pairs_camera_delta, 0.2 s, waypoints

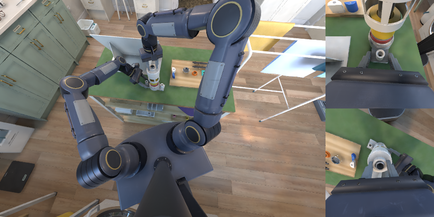R -59 -244 640, 0 38 92, -94 31 -13, 39. L -120 -188 813, 69 43 59, -24 90 -37, 51. Base. Camera 698, 0 -38 -92

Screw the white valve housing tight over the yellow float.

R: position x=+0 y=+13 z=+31 grip=-39 | L: position x=+0 y=+1 z=+2 rotation rx=-0.1 ry=-0.1 rz=+0.1 grip=-10 | base forward=+0 left=+0 turn_left=+0.0
